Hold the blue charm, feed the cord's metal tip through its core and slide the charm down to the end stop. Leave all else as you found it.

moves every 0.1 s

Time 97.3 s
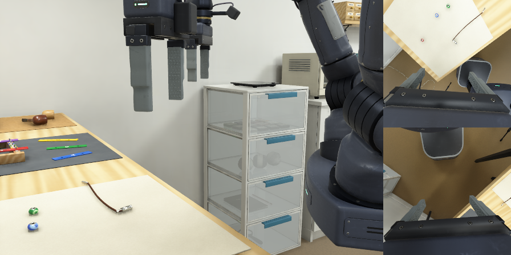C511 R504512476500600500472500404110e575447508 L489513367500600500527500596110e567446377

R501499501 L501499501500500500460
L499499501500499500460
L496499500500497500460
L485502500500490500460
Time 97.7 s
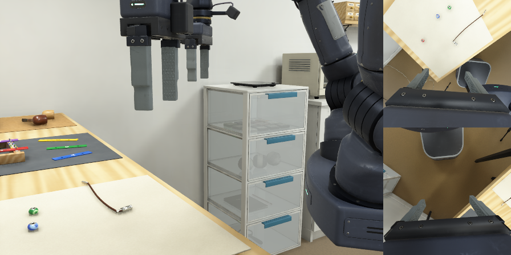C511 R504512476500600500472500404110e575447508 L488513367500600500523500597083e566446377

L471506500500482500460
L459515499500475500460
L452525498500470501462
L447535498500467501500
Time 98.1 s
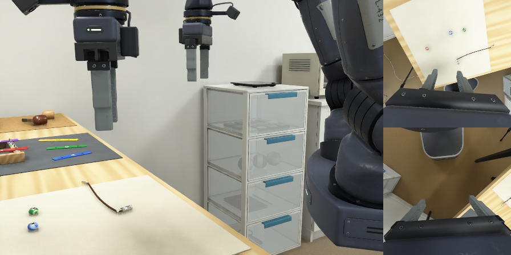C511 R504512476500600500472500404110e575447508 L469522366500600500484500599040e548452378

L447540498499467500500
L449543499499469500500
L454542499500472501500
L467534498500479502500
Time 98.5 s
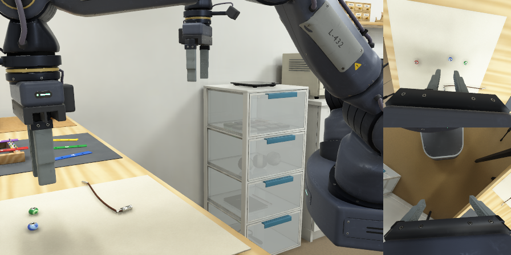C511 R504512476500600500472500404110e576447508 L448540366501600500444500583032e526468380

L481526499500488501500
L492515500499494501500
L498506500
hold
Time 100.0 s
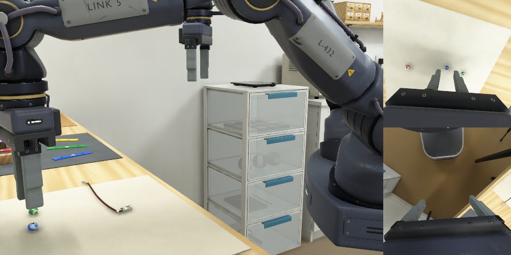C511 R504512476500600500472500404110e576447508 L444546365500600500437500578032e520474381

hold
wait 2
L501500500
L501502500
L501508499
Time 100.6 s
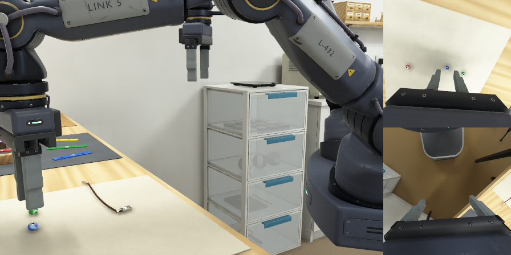C511 R504512476500600500472500404110e576447508 L444546365500600500437500578032e520474381

L502514499
L502518500
L501517501
L501511501
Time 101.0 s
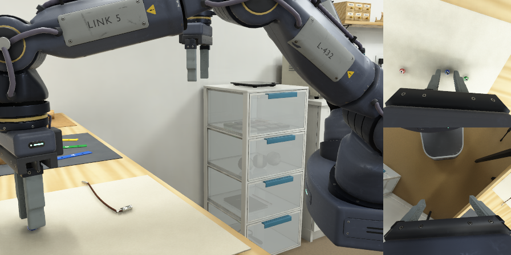C511 R504512476500600500472500404110e576447508 L444553365500600500438500578032e519475380

L501506500
hold
hold
L501498501500500500478
hold
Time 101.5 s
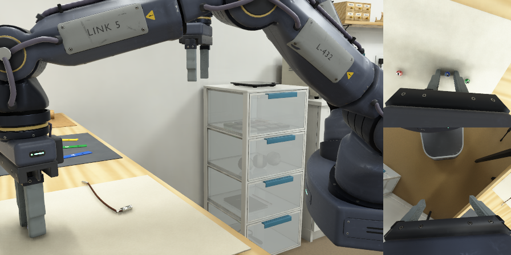C511 R504512476500600500472500404110e576447508 L444555365500600500437500578032e519476380

L501499501
hold
hold
hold
hold
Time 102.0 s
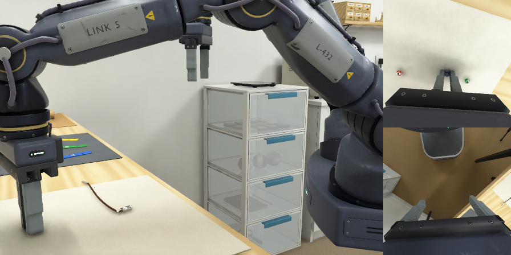C511 R504512476500600500472500404110e576447508 L444555365500600500437500578013e519476380

L501494501
L502489501
L502482500
L501480500
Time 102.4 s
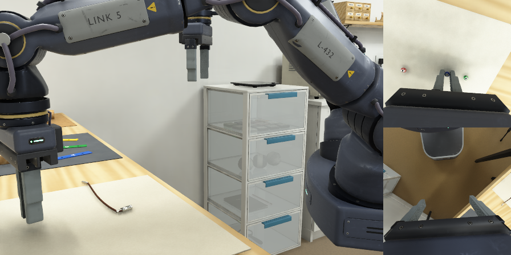C511 R504512476500600500472500404110e576447508 L445550365500600500437500578013e520475381

L501485501
L501493501
hold
hold
hold
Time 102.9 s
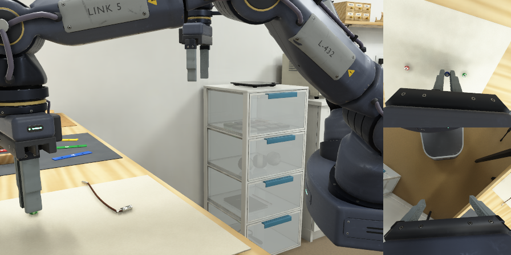C511 R504512476500600500472500404110e576447508 L445548365500600500437500578013e520474381

L503499504500499500500
L506499508500496500500
L514498518500491500500
L521498528500485500500
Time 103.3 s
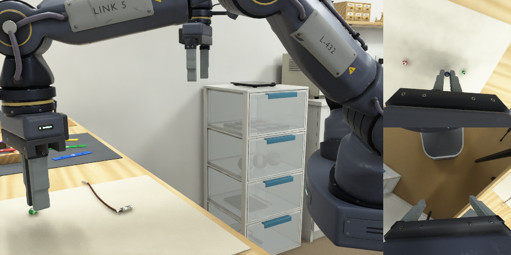C511 R504512476500600500472500404110e576447508 L447548369500600500432500574013e522471382

L528498538500480500500
L531499543500477500500
L533498545500476500500
L533498545500477500500
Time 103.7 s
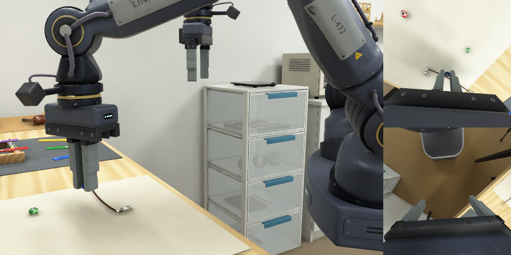C511 R504512476500600500472500404110e575447508 L459548386500600500412500548013e532459389

L533499546500476500500
L532499545500476500500
L529501540501479500500
L525504533501482499500
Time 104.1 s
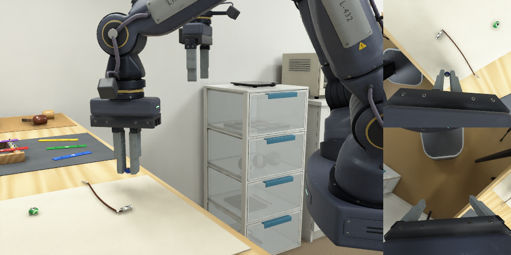C511 R504512476500600500472500404110e575447508 L472548405499600500401499516013e541451395

L517509521500488499500
L509513512500494500500
L504514505
L501511501
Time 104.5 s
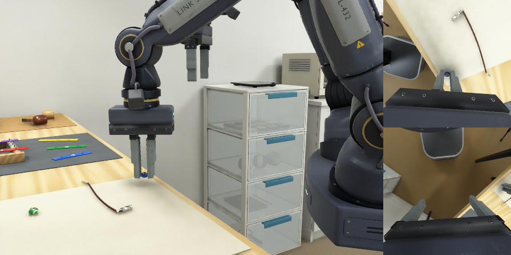C511 R504512476500600500472500404110e575447508 L477553411500600500400500505013e541451397

L501507500500500500500
L501502500500500500513
hold
hold
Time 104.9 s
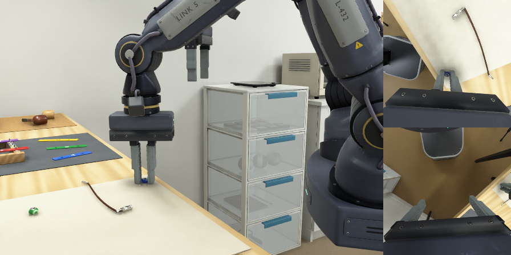C511 R504512476500600500472500404110e575447508 L477555411500600500400500505013e540452398

hold
hold
hold
hold
L501495501
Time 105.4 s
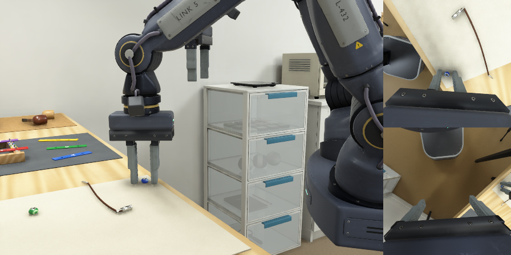C511 R504512476500600500472500404110e575447508 L477555411500600500400500505026e540452397

L501490501
L501483500
L499480500500499500500
L496485499500497500500
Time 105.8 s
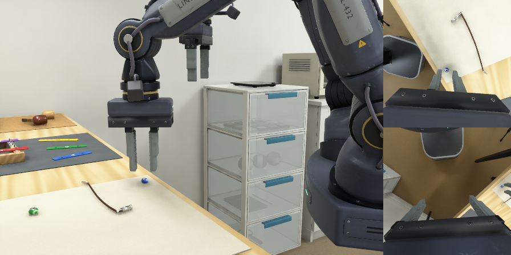C511 R504512476500600500472500404110e575447508 L476548411500600500400500503026e543450397

R501500499499502500500 L492491498500496500500e496502498
R498500493498507500500 L489495498500494500500
R495500487496513500500 L486495497500493500500
R491501477493522499500 L484495497500492500500
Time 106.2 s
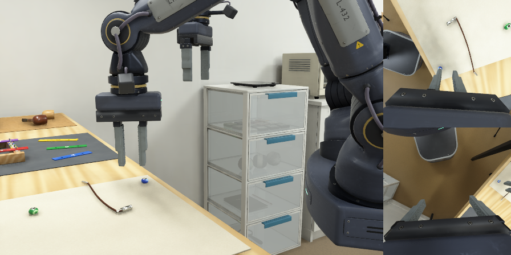C511 R502512472500600495459496409110e574447507 L471546410500600501400500494026e540451397

R488504469490530499500 L484495497500492500500
R487508466489533499500 L484494497500492500500
R486512465489535498460 L485494497500492500492
R486516464489535498460 L485494497500492501500
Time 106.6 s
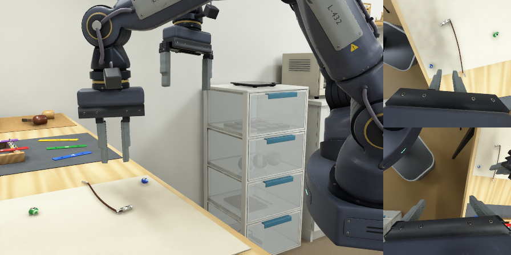C511 R496517457497598480420486442110e570450501 L464544408501600501402501482026e536454399

R486518464489535499460 L484495497499492500500
R486519465489535499500 L484495497499492500500
R486519465488535499500 L485495497500492500500
R486519465488535499460 L485494497500492501500
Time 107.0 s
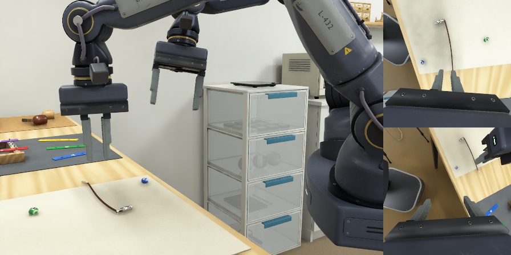C511 R489525441486594469402483493074e567452494 L456542407501600500405501470018e531458401

R486519464489536499460 L484494497500492501500
R486519465489535499465 L485495497500493500500
R486519464489536499500 L484495497500492500500
R486518465489535499500 L485495498500492500500
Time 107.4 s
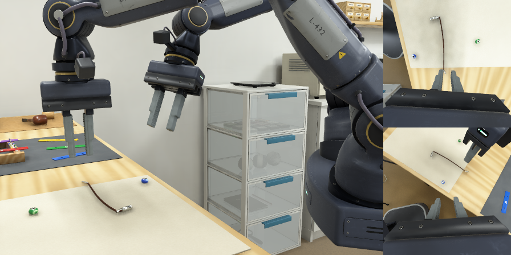C511 R483534426471589466412489546032e566455481 L449540405501600501409501459018e526462402

R486519465489535499500 L485494497500492500500
R487519468490532500500 L487495497500493501500
R490518473492526500500 L490496498500495501500
R494515483494517500500e505517468 L494497500500497500500
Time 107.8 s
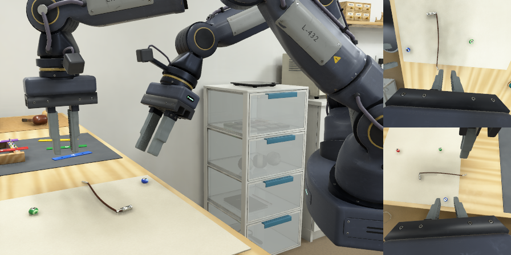C511 R477542412458586470439499580032e568462464 L444538404500600501413500451018e521466403

R497512492497509500500e505513476 L497498500
R500508497499504500500e503508486 L500498500500499500500
R501504500e501505493
R501501501 L501499501
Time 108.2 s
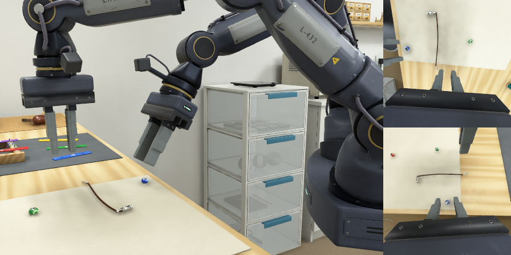C511 R477545411456585470444500583032e569466457 L443538404501600501413501450018e520468403

hold
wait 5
R502499501
hold
R502498501
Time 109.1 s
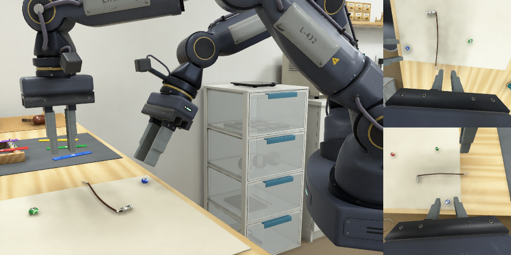C511 R477545411457585470444500583032e570466457 L443538404501600501413501450018e520468403

hold
hold
R500500500
R499502499
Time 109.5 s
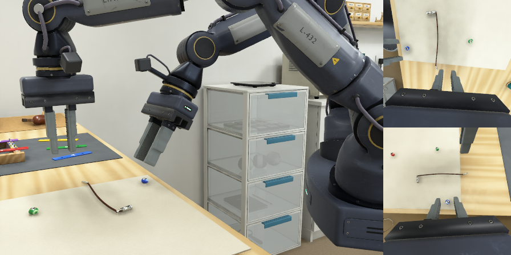C511 R477545411457585471444500583032e570466457 L443538404501600501413501450018e520468403

R499507499
R499512498
R499515499
R500515500
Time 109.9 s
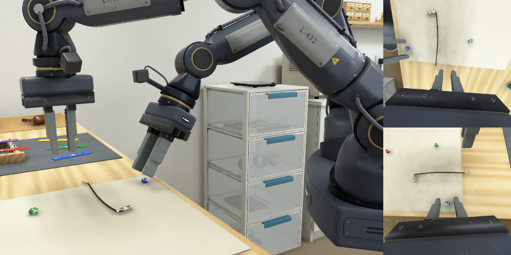C511 R476551410457585471444500583032e568468456 L443538404501600501413501450018e520468403

R501512501
R501506501
R501502501
R501500500500500501478
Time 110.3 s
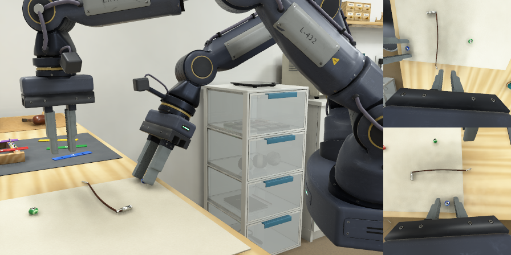C511 R476554410456585470444500583032e567470456 L443538404501600501413501450018e520468403

hold
hold
hold
hold
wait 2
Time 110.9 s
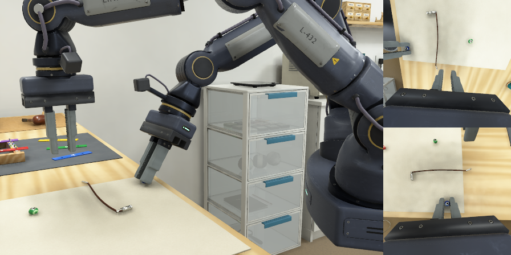C511 R476554410456585471444500583013e567470455 L443538404501600501413501450018e520468403

R502495501
R502490501
R502479501499499500500
R502468500497498501500
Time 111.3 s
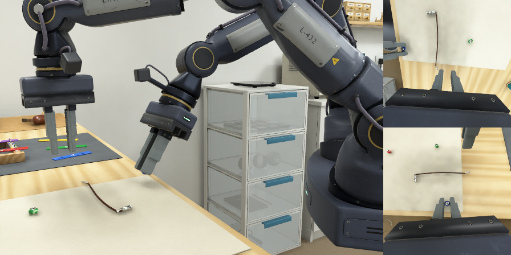C511 R476548410456584469443500582013e568468456 L443538404501600501413501450018e520468403

R504462501491494504500
R507461501485490506500 L502499501
R509460502481487508500 L504500503
R510461501478485509500 L507502504499500501500
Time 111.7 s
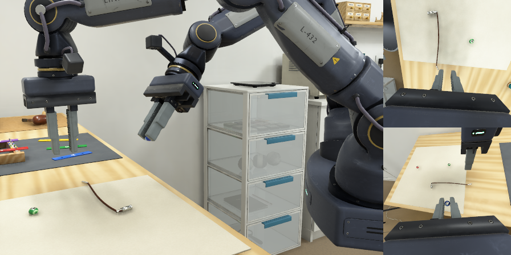C511 R479532410455570445431512571013e568457474 L444539404500600501413501450018e521467404

R510460501477484510500 L510506506
R510460501478484510500 L512510507
R510461500478484510500 L513516507500499500500
R510462500477484510500 L513520507
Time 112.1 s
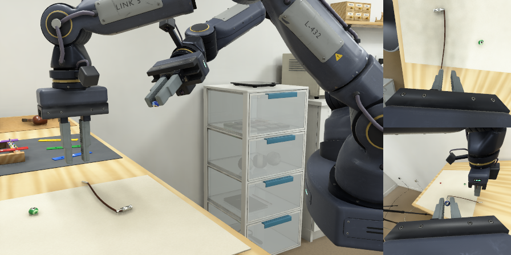C511 R483515410463542417415520548013e557459507 L448545407500600500414500449018e524464404

R510470501476484510500 L511520508
R510480501476484510500e463561554 L509517506499500500500
R510489501476484510500 L507513503
R509495501477485510500 L504507502
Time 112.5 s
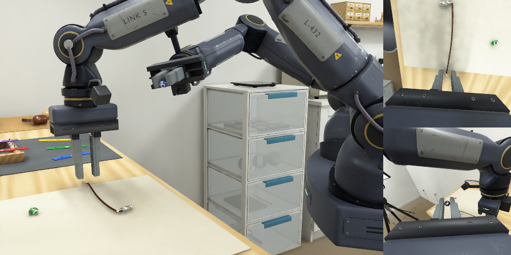C511 R487508411480507402404518521013e544481529 L451552409500600499414499449018e524463405

R508498501480487509500 L502502501
R506500501485490506500
R504501501492494503500 L501499500
hold
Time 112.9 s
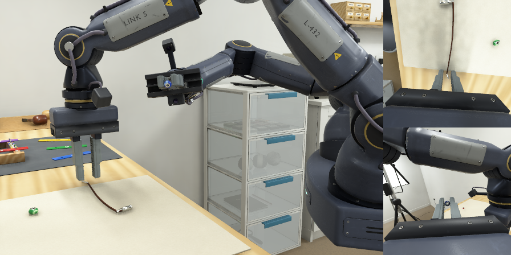C511 R489508411492488401401512506013e537498532 L451552409500600499414500449018e524463406

hold
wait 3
R502499500
hold
hold
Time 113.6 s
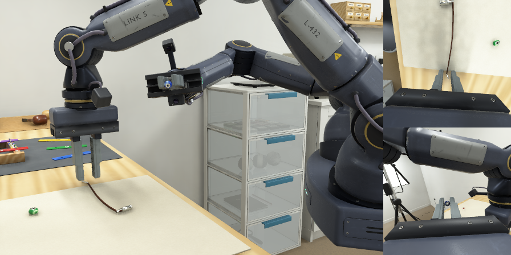C511 R489508411492488401401513506013e537498532 L451552409500600499414500449018e524464406

hold
L501500501
L501502501501501500500
L501504500501502500500
L501505500
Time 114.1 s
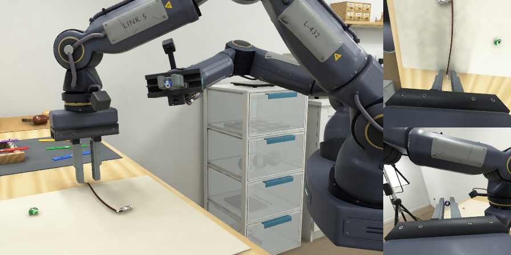C511 R489508411492488401401513506013e537498532 L451553409500600500413500451018e524464405

L501505500500501500500
L502503500500501500500
L502502500
L501502501
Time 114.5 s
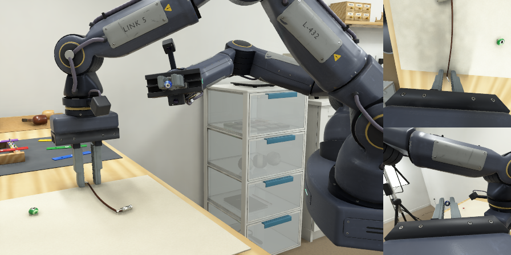C511 R489508411492488401401513506013e537498532 L452555409500600500413500451018e523464405

L501503501
L501499500
hold
hold
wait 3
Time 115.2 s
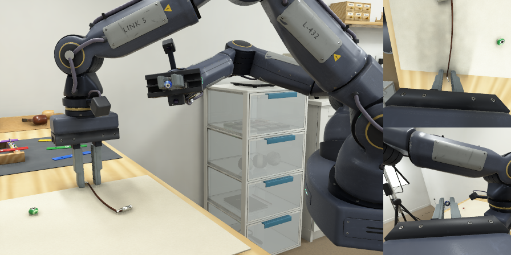C511 R489508411492488401401513506013e537498532 L452555409500600500413500451018e523465405

L501499501500500500482
hold
hold
hold
hold
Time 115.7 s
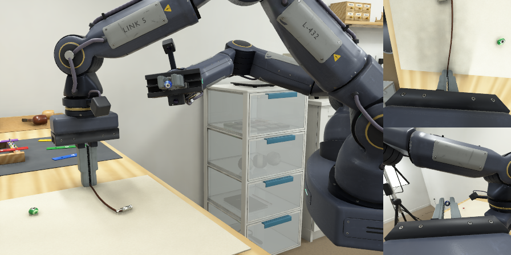C511 R489508411492488401401513506013e537498532 L452555409500600500413500451002e523465405

hold
hold
L501497500
L501494500
L501489500
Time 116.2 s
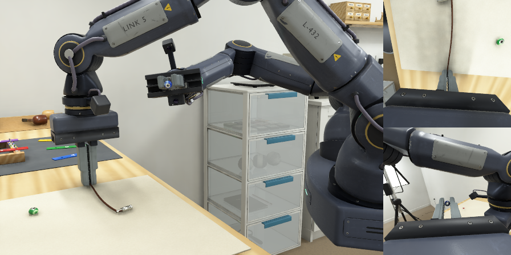C511 R489508411492488401401513506013e537498532 L452554409500600500413500451002e524464405

L501486500
L501487500
L501490501
L501494501
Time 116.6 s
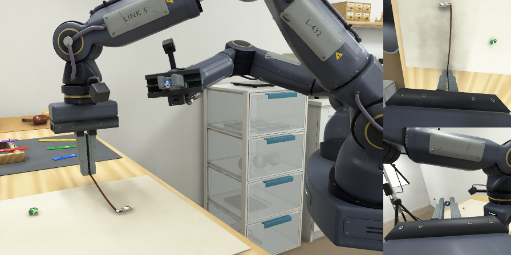C511 R489508411492488401401513506013e537498532 L452550409500600500413500451002e525463405

hold
hold
R501499499 L501494500
R500499496499499501500 L501487500501500501500
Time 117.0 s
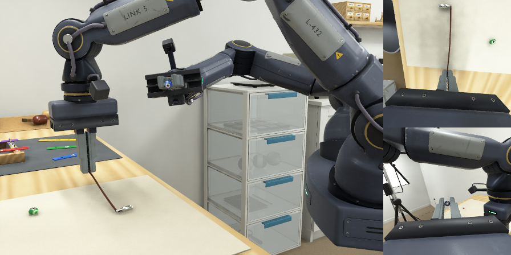C511 R489508411492488401401513506013e537498532 L451548409500600500413500451002e525463405

R499498491497498501500 L501473501503500501500
R497497486495497502500 L502460500505500501500
R496497482494496503500 L505452495506501501500
R495497480494496503500 L509450489507503501500
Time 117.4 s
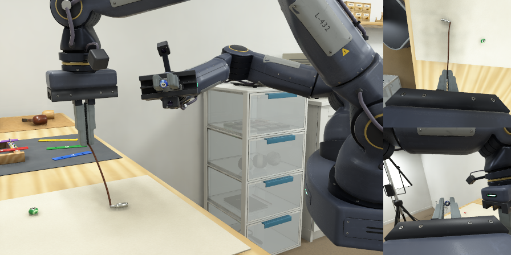C511 R487507405497482402401510501013e533503526 L452533408498600507412502452002e530458401

R495496479494496502500 L516449478507505501500
R495496479493496502500 L524451467506507501500
R496496480493496503500 L529463461504509502500
R495496480493496503500 L531475458503510502500
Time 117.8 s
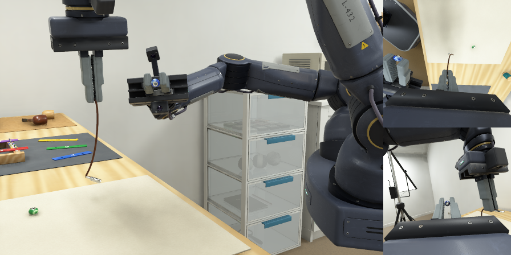C511 R484506396504473404400506494013e529509514 L461514395497599516408503461002e541452391

R495496480494496503500 L531488458502510501500
R495497479494496503500 L531495457500509501500
R497498477494497502500 L531499457499509501500
R499499474495498502500 L531499457499509501500
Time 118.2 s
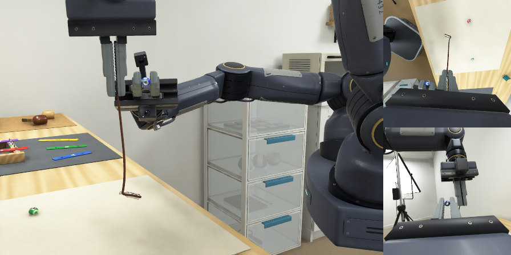C511 R482505386511465407401501487013e528515498 L474511377497598517403502475002e552448384

R501501473497499501500 L528499462499509501500
R503503473 L524499467500507501500
R504503479 L516499480500505501500
R503502485500500500500 L508499490
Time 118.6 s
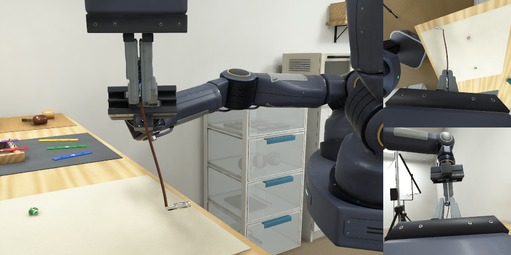C511 R482506375513462408401500486013e529519485 L484511363497598518401500485002e559447380

R502500492 L504499497
hold
hold
hold
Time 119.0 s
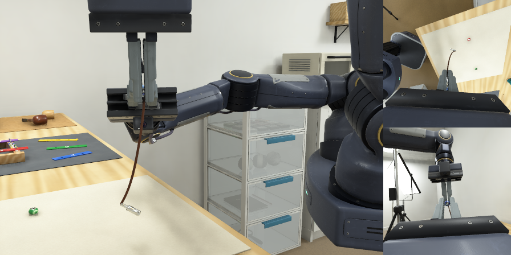C511 R483507373513463408401500486013e530519482 L484511362497598517401500486002e559447380

R502499501
hold
hold
hold
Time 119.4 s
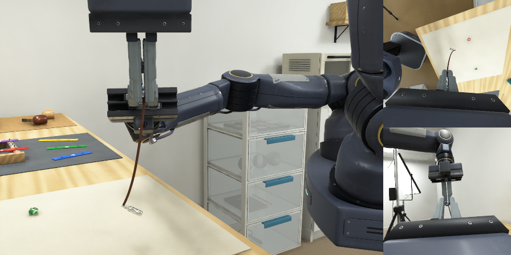C511 R483507373513463408401500486013e530519482 L484511362497598517401500486002e559447380

hold
hold
hold
hold
